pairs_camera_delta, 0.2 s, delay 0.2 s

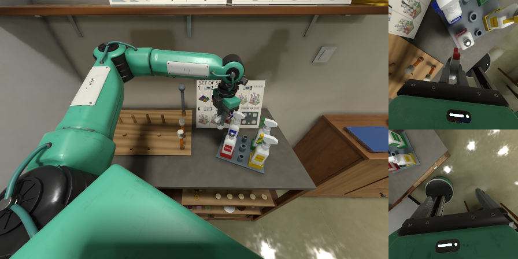R 513 71 200, 0 70 72, 87 35 -34, 110. L 117 -46 559, -1 70 72, 45 64 -62, 16. Base. Head 29 46. Camera 1487, 0 -70 -72

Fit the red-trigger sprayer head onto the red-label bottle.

R: position x=+0 y=+0 z=+0 rotation rx=+0.0 ry=-0.1 rz=+0.1 | L: position x=+57 y=+8 z=-7 rotation rx=-0.1 ry=+9.2 rz=+9.2 grip=-16 | base forward=+0 left=+0 turn_left=+0.0
